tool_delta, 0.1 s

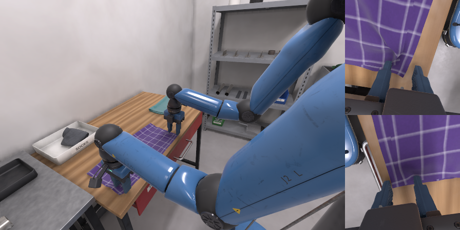R -10 492 675, -4 100 3, -86 -5 50, 38. L -199 491 355, -4 100 3, 86 5 -50, 38. Base. Camera 1361, -2 50 86, 100 4 0

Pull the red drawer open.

R499500475497501500500 L500499476502500500500
